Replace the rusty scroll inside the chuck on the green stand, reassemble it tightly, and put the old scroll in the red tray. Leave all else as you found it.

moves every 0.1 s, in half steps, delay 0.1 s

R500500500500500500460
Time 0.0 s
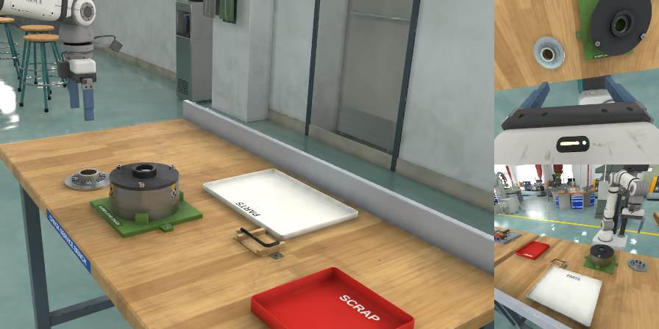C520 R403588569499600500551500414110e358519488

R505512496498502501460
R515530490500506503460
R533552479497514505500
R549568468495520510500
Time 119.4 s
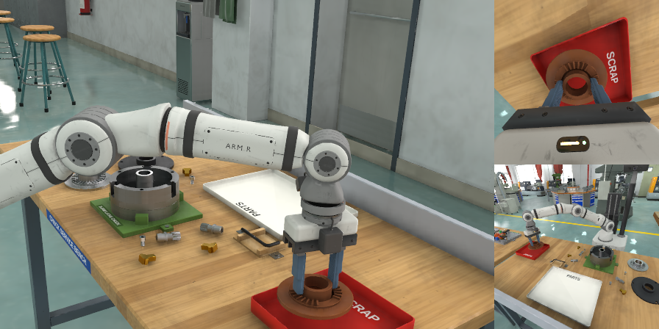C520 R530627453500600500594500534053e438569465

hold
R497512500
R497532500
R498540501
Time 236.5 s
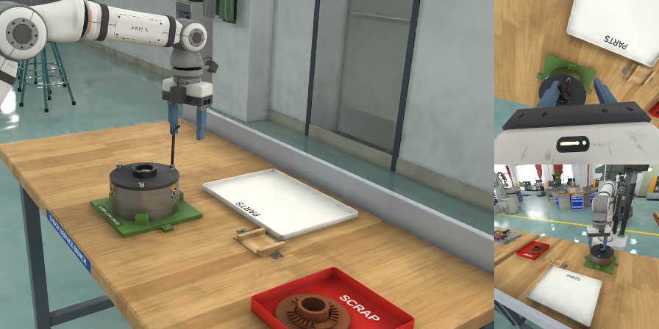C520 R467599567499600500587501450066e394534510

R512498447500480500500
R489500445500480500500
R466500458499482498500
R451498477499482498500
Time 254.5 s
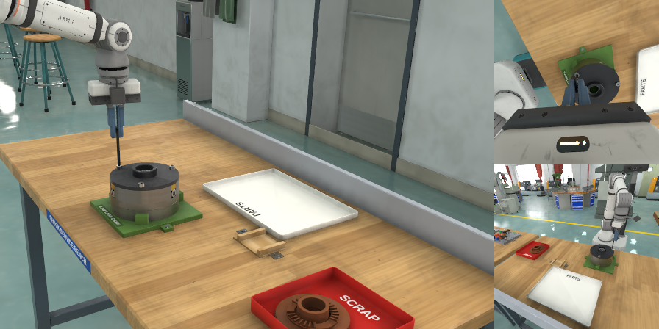C520 R424600565500600500595500531005e366520495

R508500501500590500500
R509500498500590500500
R507500496500584500500
R506500498500556500500
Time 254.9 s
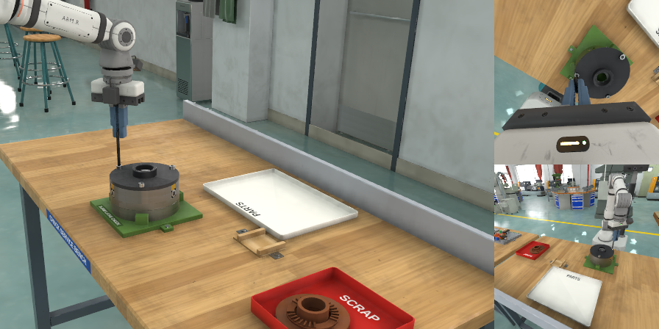C520 R426600565500600500595500469005e367521496

hold
R500500500500508500500
hold
hold
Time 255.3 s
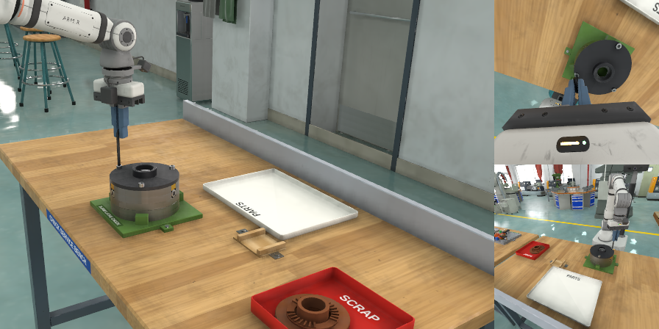C520 R427600565500600500589500454006e368521496

R500500500498490501500
R500500503498480501540
R500500503498482501500
hold
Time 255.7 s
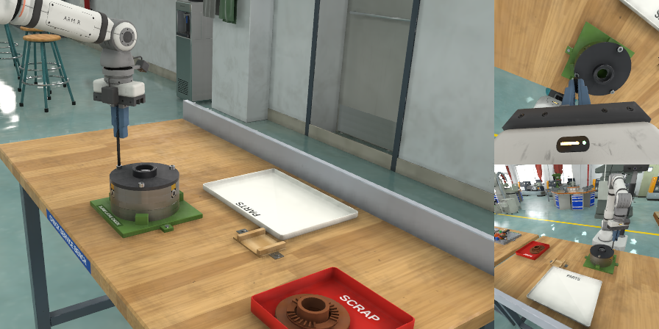C520 R426600565499600499592500462006e368521496

hold
hold
hold
hold
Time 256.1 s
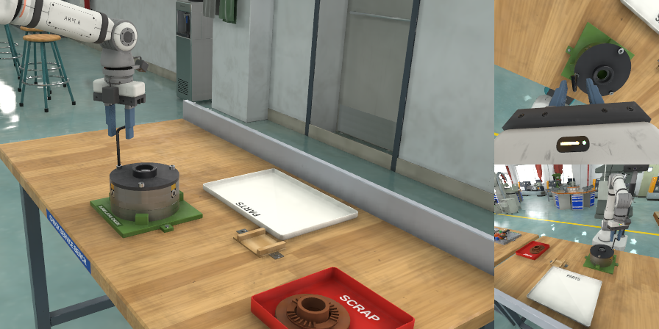C520 R426600565499600499593500463041e368521497

hold
R500496500
R500478497
R497462497502504499486
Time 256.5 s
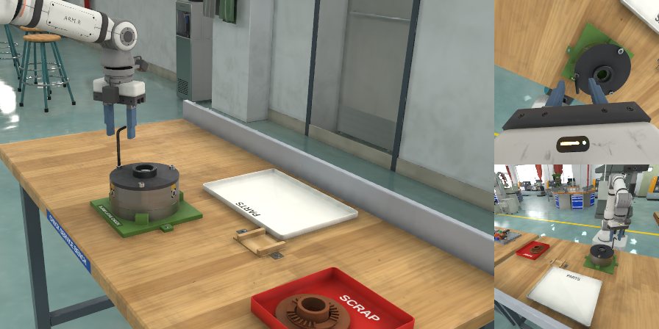C520 R427599565499600499593500463046e368521497

R490458501510526494500
R483468505522552486500
R477482507530574476500
R476492505533586468500
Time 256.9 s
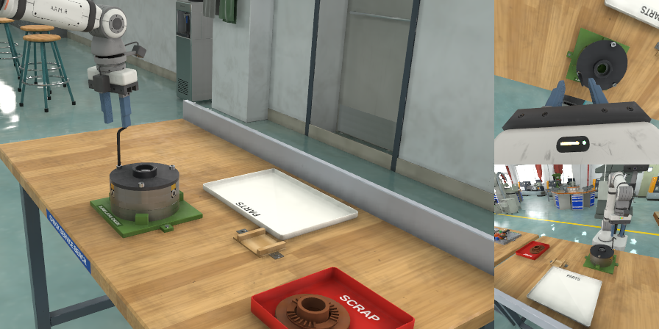C520 R424592565507599508581499441046e363519491

R477500504528584465500
R482500500522578465500
R486506499515574466500
R489514499509572465500
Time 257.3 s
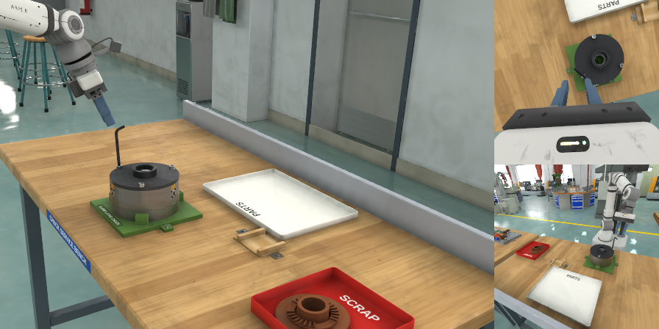C520 R420592566539591512534498406032e353518480

R493524498507572465500
R497536497502574463500
R503548495497574463500
R516544494495556473500
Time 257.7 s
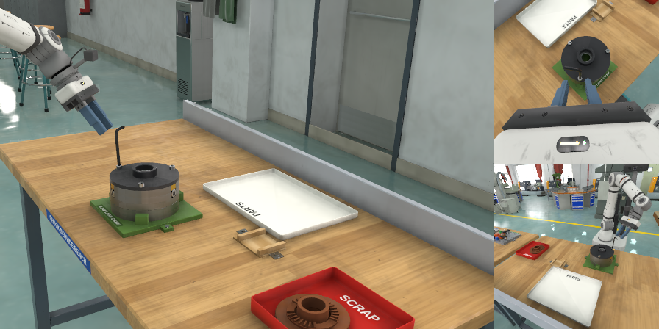C520 R418598565562578488482499402032e355518487

R529526488498530486500
R534510481499510496500
R534504484499502498468
R525504492
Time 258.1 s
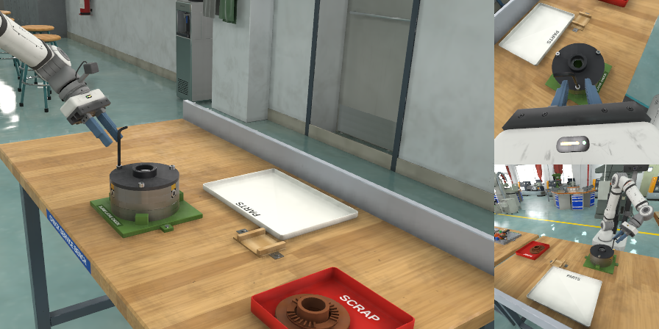C520 R424603562565571474463499407032e359520499

hold
hold
hold
hold
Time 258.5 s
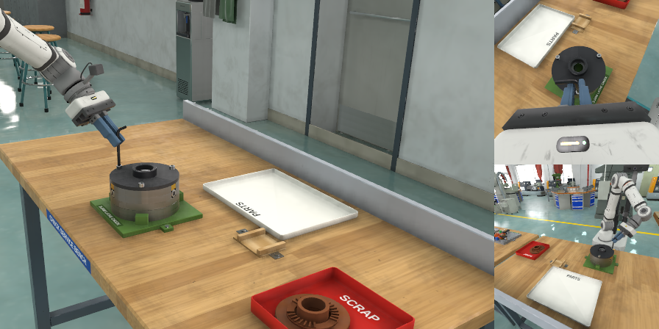C520 R427603562565571473463499407007e359520499

hold
hold
R500484500
R503472497501500502500
R522468483506504510500
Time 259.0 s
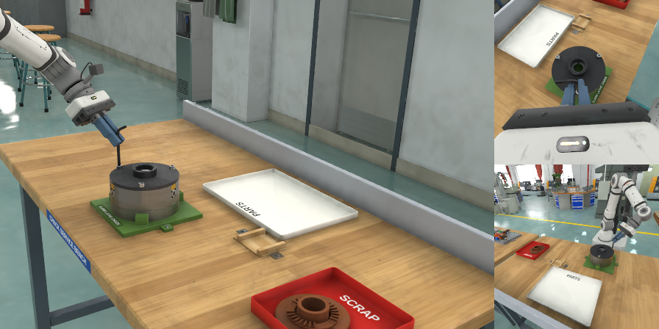C520 R427602562565571473463499407006e359520499

R546476468511510522500
R574488451515514532500
R590500442519516540500
R596506437521518543500
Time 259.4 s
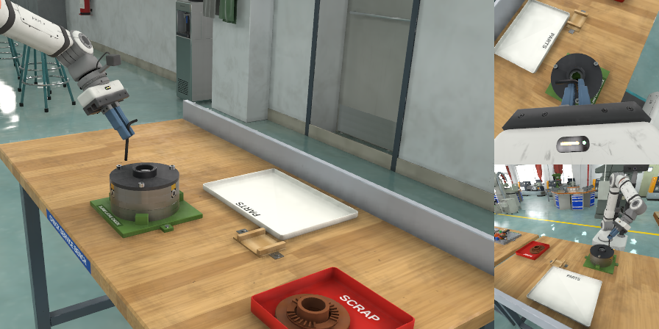C520 R435598556553581475457500409006e361520494

R596506437524518543500
R595506438526518541500
R595510438527518540500
R593524442529518539500
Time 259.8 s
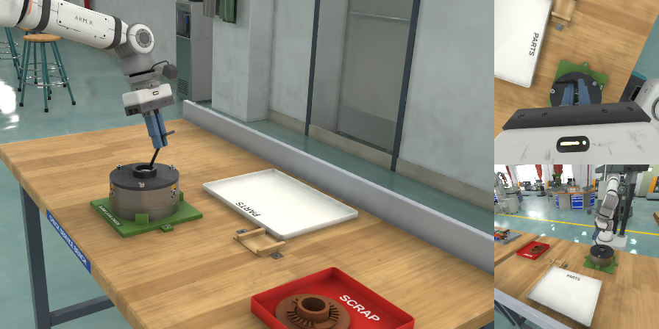C520 R456599543521597485446499416006e373522494

R590538445531518539500
R586554449531518539500
R583564452533518538500
R580568454534520536500
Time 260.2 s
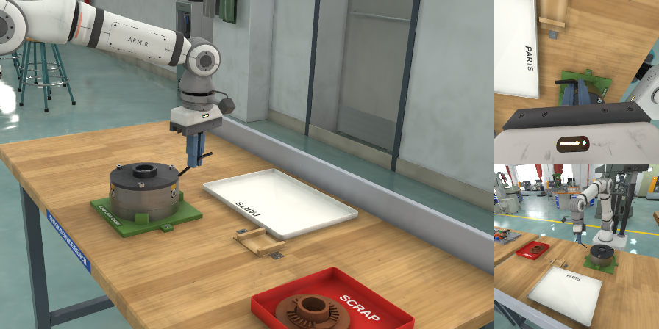C520 R475606532492599506435499424006e395529494

R580566454535520533500
R581566456536518532500
R582566457538518531500
R579564457538518531500
